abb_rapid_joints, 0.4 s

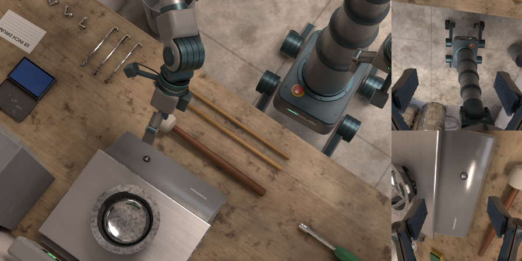R joints 113 43 -123 95 -103 53 -40, 631 -264 181, 52 -3 -86, -85 -15 -51, 79. L joints 116 33 -81 110 118 -103 82, 371 95 372, 0 0 -100, 0 -100 0, 96. Torso joints 425. Camera 915 1 1403, -25 -15 -96, -52 85 1
T_ROB_R: MoveAbsJ [113.4,43.2,-123.1,94.9,-103.2,53.5,-40.3], vmax, fine, tool0;
T_ROB_R: g_MoveTo 79.2;
T_ROB_L: MoveAbsJ [115.9,33.0,-81.1,109.9,118.2,-103.1,81.8], vmax, fine, tool0;
T_ROB_L: g_MoveTo 96.0;
Set_torso [424.7];

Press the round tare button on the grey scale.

T_ROB_R: MoveAbsJ [115.3,43.7,-122.0,95.3,-101.0,55.7,-41.9], vmax, fine, tool0;
T_ROB_R: g_MoveTo 79.9;
